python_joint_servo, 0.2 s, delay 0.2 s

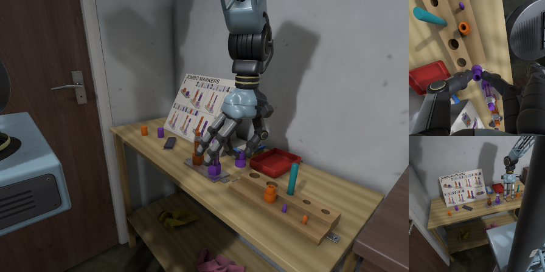R joints 44 32 38 122 -33 37 -139, 590 -113 918, 0 0 -100, -92 40 0, 14, tips 0 -20 175, 30 111 168, 0 18 177, -30 111 168. Torso joints 497. Camera 134 -455 1179, 63 69 -36, 74 -67 1
arm.servo_j([0.762, 0.558, 0.669, 2.126, -0.582, 0.639, -2.420])
arm.gripper.move(0.014)
arm.move_thumb(0.000, -0.020, 0.175)
arm.move_index(0.030, 0.111, 0.168)
arm.move_middle(0.000, 0.018, 0.177)
arm.move_ring(-0.030, 0.111, 0.168)
torso.move(0.497)

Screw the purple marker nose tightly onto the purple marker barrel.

arm.servo_j([0.814, 0.489, 0.895, 2.127, -0.555, 0.774, -2.763])
arm.gripper.move(0.000)
arm.move_thumb(0.000, -0.007, 0.170)
arm.move_index(0.030, 0.098, 0.175)
arm.move_middle(0.000, -0.002, 0.169)
arm.move_ring(-0.030, 0.098, 0.175)
